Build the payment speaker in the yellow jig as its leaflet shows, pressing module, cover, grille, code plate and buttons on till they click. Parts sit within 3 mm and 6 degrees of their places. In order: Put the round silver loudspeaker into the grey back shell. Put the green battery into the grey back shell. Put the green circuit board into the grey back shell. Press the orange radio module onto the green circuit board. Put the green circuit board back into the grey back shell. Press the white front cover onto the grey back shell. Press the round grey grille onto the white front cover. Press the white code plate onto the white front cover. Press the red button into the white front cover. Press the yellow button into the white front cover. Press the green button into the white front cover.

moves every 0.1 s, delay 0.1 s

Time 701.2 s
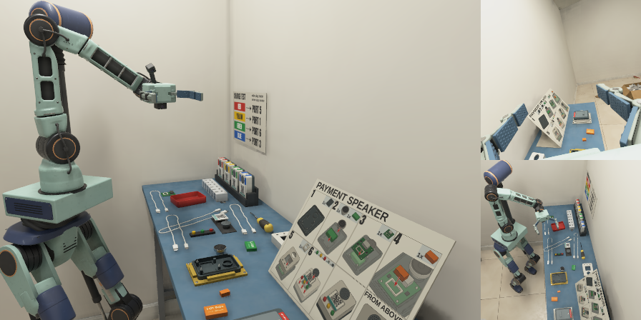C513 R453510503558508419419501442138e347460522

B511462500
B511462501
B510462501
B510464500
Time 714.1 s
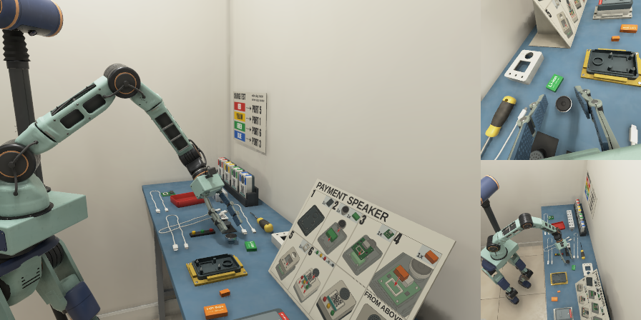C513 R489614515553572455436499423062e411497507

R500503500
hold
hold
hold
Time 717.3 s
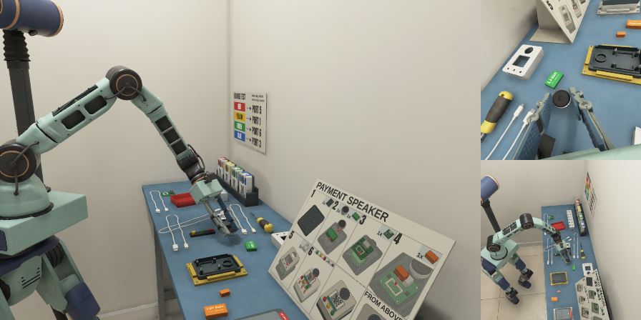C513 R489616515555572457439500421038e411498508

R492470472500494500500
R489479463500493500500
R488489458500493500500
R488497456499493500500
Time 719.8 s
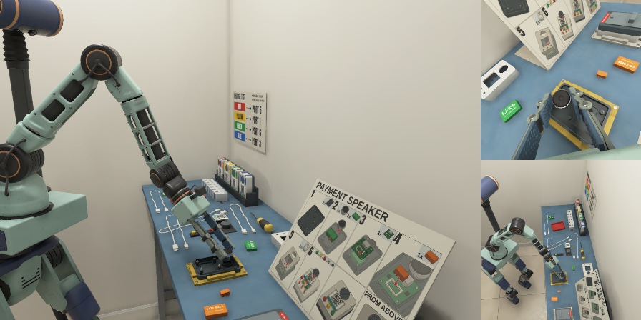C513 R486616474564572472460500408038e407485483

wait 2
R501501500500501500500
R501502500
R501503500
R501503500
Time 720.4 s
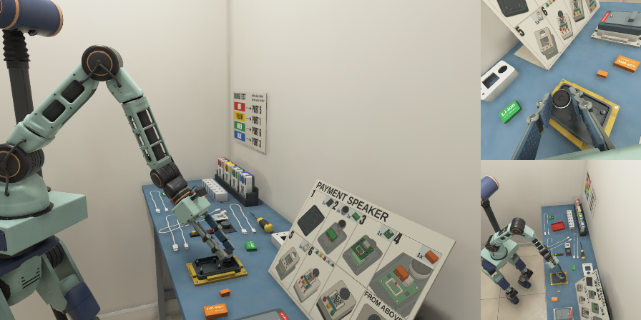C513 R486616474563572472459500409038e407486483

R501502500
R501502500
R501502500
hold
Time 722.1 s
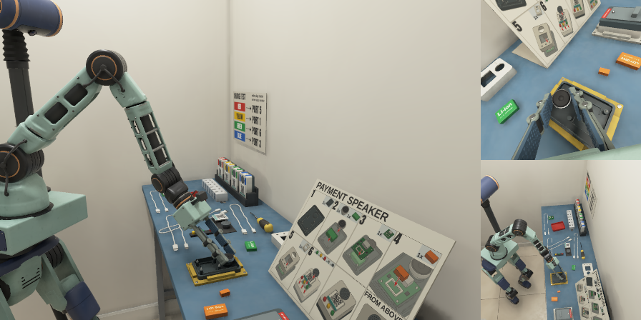C513 R487619474563572472459500409038e410488483

hold
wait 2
R500500500500500500515
R500500500500500500512
hold
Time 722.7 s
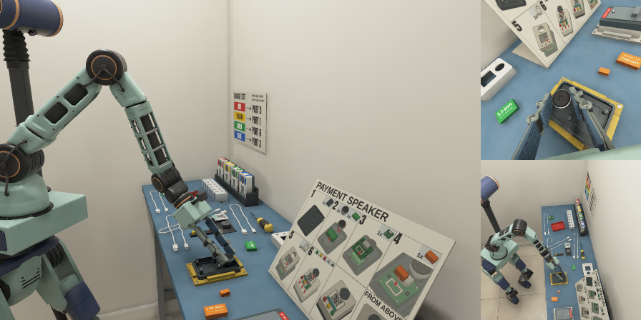C513 R487619474563572472459500409041e410488483

hold
hold
hold
R500492500
R501483501500499500500
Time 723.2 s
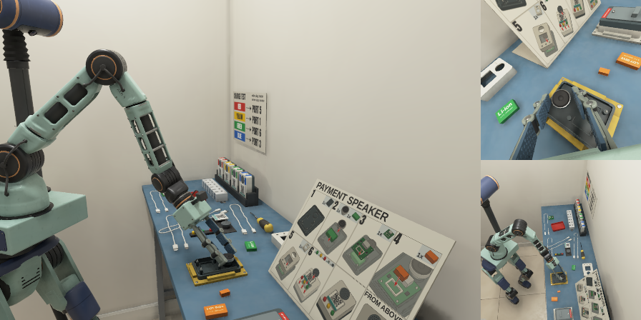C513 R487619474563572472459500409050e410488483

R505477509500495499500
R510477518499490499500
R516484528499486499500
R520491535500483498510
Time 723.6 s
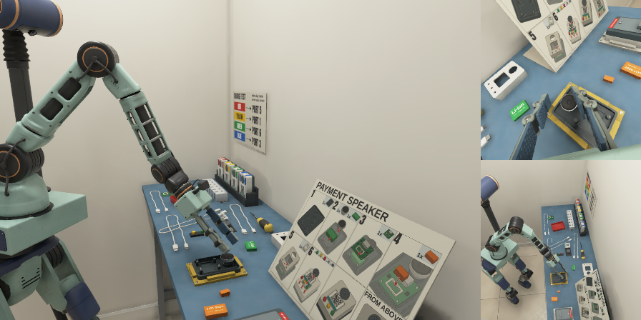C513 R489611478566571476467500406050e404483483

R521497537500481498500
R520501538500481498519
R518509535500483498500
R517515532501484498500
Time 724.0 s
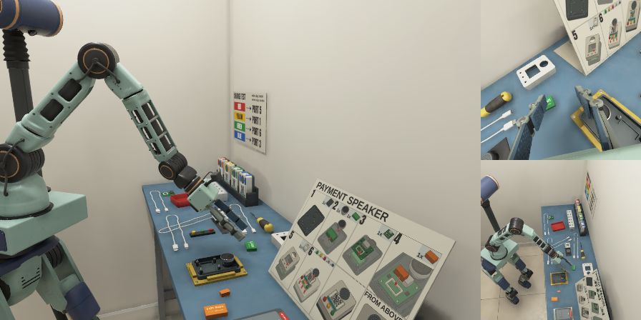C513 R498609493571570494492499400070e406485481

R512520521501487499500e522523473
R506521510501490499500e520523467
R503516503501494499500e514518475
R501509501e508511485
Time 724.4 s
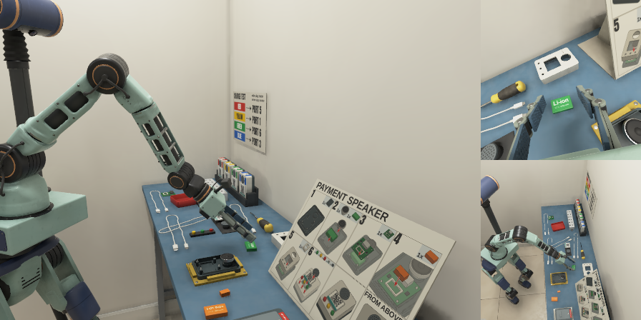C513 R504617503572569509512499401070e415494472

R500504500
hold
hold
hold
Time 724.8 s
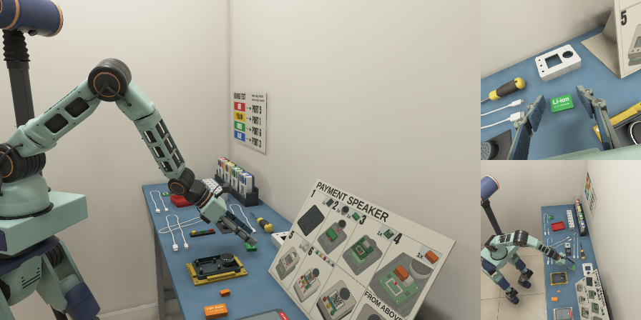C513 R504619503572568510515500401070e417497469

R499504502
R499508504e506508496
R500510503e507511493
R500510501e506510493
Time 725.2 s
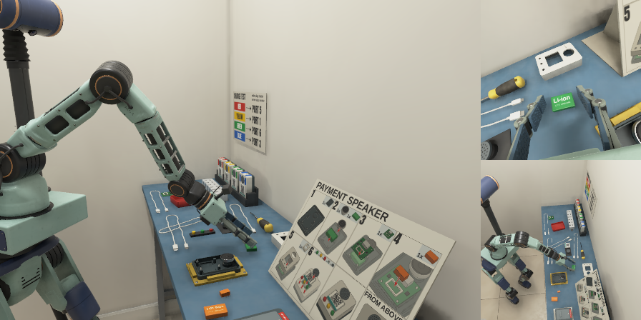C513 R504621504572568511515500401070e418498468

R500506500
R500504500
hold
hold
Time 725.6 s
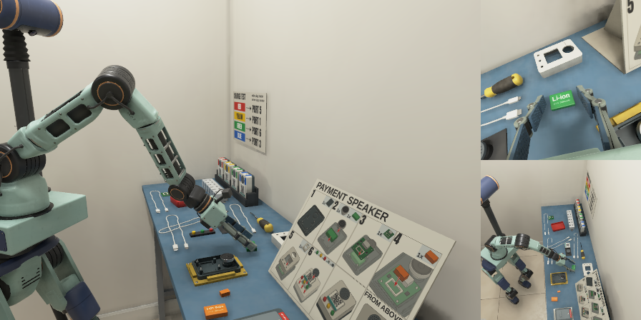C513 R504624504572568511515500401070e420501466

R500500500500500500460
R500500500500500500460
R500500500500500500460
R500500500500500500460
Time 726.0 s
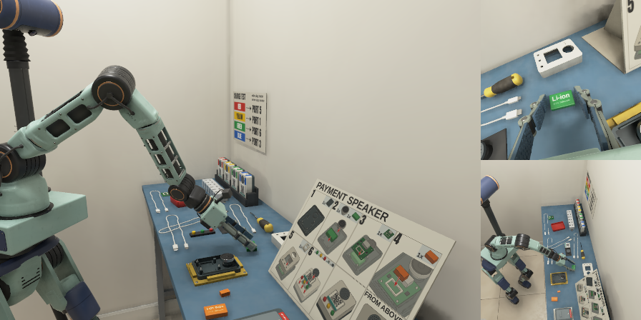C513 R504624504572568511515500401060e420502466

R500500500500500500490
R500500500500500500490
R500500500500500500490
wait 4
R500495500
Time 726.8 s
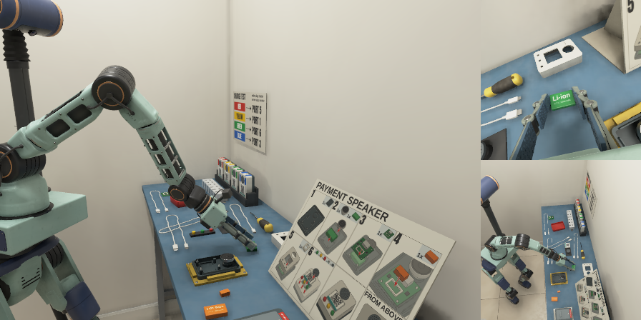C513 R504624504572568511515500401051e420502466

R499488500
R498479498500499500500
R495472495500498500500e484480489
R489468485500496500500e478479470
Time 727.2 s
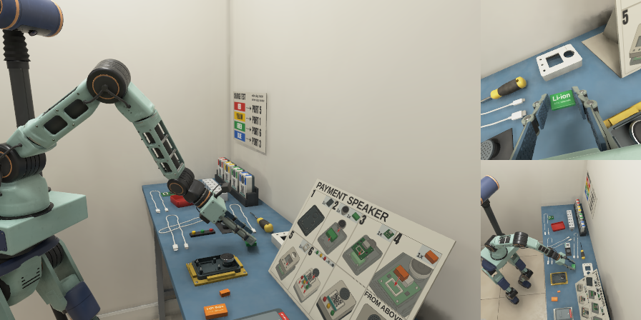C513 R503618504572568511515500401051e417498466

R481470475500495500500e474482454
R476479468500495500500e473490443
R474488464500495500500e473499439
R473494462501494499500e471506435
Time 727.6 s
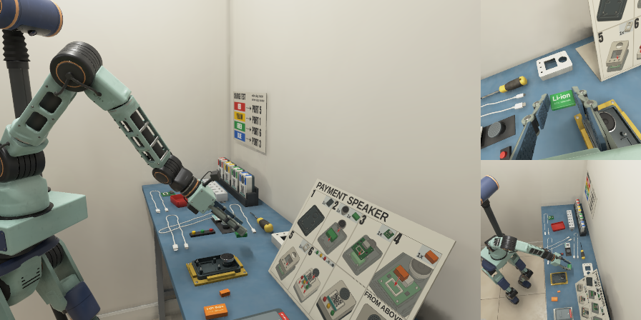C513 R494607493571569515522499402051e406490450

R472498461501494499500e467512435
R472501462500494500500e464518438
R472504462500495500500e461521442
R475508465500496499500e463524449
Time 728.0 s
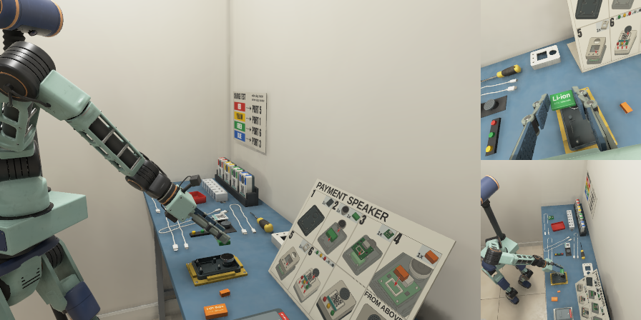C513 R481606477569569522530500405051e391494423

R478513470500496499500e467528456
R486518481500497500500e480530467
R493521491e493530477
R498518497e500524485
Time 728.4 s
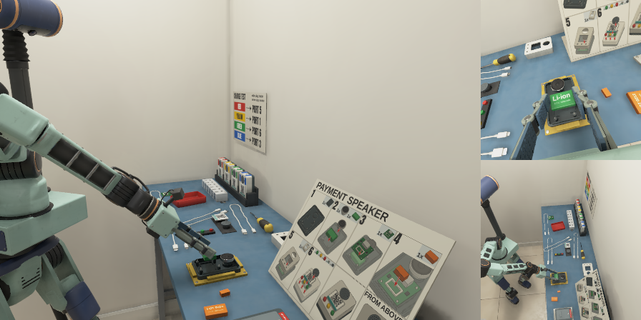C513 R472613467569568526535500406051e377505405

R500511499
R500505500
R500502500
hold
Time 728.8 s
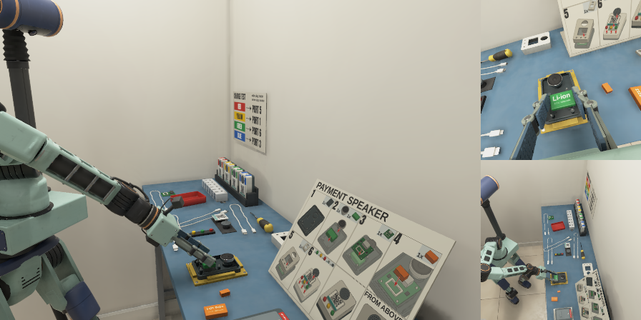C513 R472617467569568526535500406051e377512401

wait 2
R498500502500499500500
R496501503e497506496
R497502503500499500500e497509494
R500503502e499510495
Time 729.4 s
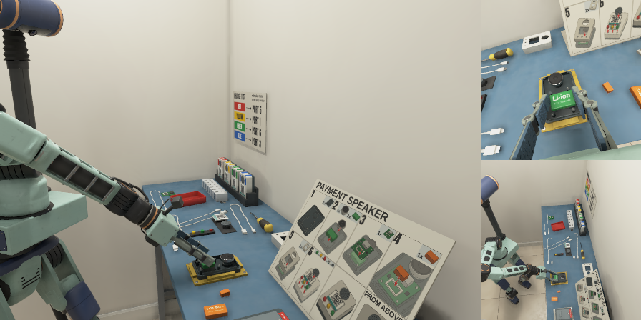C513 R471617467568568526536500407051e377513400

R501505502e501509496
R501505501e500511495
R502505501e500511495
R502505501e501511496
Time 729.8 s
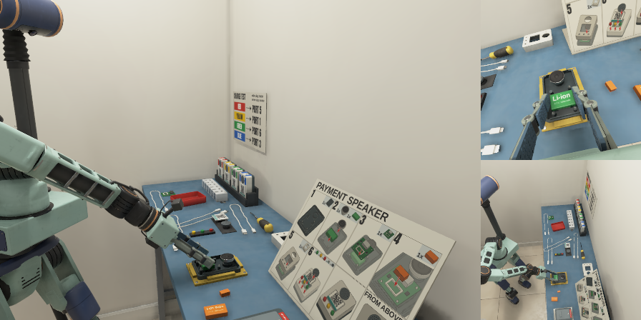C513 R471619468568568527537500407051e377518398

R501504501e500510496
R501503500e499509496
R500500500e500499500
hold
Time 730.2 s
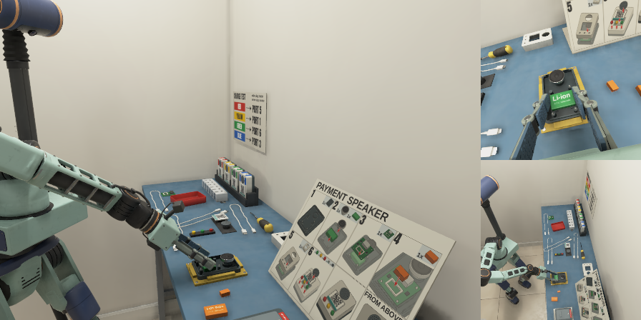C513 R472620469568568527537500407051e376522397

hold
hold
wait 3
R500499499
Re497504497
